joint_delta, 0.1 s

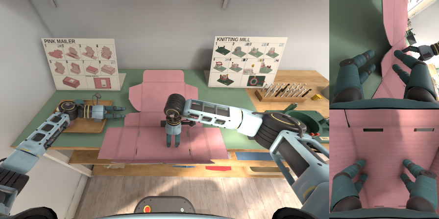R joints 63 24 -83 100 -115 90 74, 413 -35 816, 0 0 -100, -100 -1 0, 79, tips 18 -48 131, 19 47 131, -19 47 131, -19 -48 131. L joints 23 47 -27 75 -60 66 -126, 526 223 853, 26 -89 -39, -50 -46 73, 40, tips 19 28 131, 19 -28 131, -19 -28 131, -19 28 131. Torso joints 677. Base. Head 0 51. Camera 127 1 1372, 63 0 -78, 0 -100 0

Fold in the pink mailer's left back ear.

R494499494493493490497501t500500500i500501500m500501500r500500500 L504498498496499502501501t500500500i500500500m500500500r500500500 T499 B500500500
